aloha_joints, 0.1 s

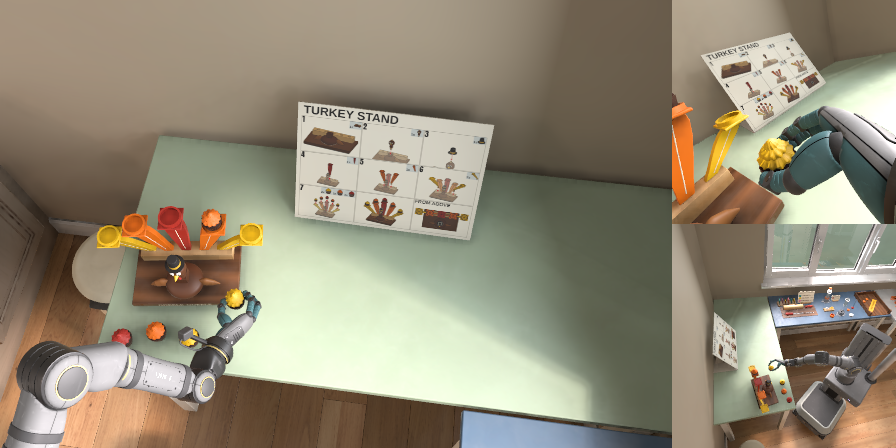R joints 41 63 -28 107 -10 -59 100, 345 -470 102, 87 -20 -45, -21 -98 3, 36, tips 13 15 105, 18 63 105, 3 64 105. Torso joints 587. Base. Camera -199 -453 1474, 39 -19 -90, -48 -88 -2
[0.710, 1.097, -0.480, 1.865, -0.183, -1.036, 1.746, 0.45, 0.013, 0.015, 0.105, 0.018, 0.063, 0.105, 0.003, 0.064, 0.105, 0.587, 0.000, 0.000, 0.000]

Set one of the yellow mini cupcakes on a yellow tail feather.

[0.699, 1.047, -0.478, 1.715, -0.141, -0.814, 1.764, 0.42, 0.013, 0.016, 0.105, 0.018, 0.062, 0.105, 0.003, 0.063, 0.105, 0.587, 0.000, 0.000, 0.000]
